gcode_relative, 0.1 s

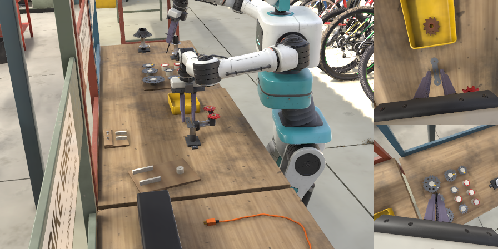R 526 -443 215, 32 -13 -94, -35 -94 2, 4. L 422 46 23, 0 0 -100, -98 -20 0, 30. Base. Camera 346 1775 799, 4 -91 -42, -100 -4 -2

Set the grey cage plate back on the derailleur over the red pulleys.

T1 G91 G1 X0.0 Y0.0 Z0.0 A0.0 B0.0 C0.0 S0.4
T2 G91 G1 X-0.4 Y-0.1 Z-3.9
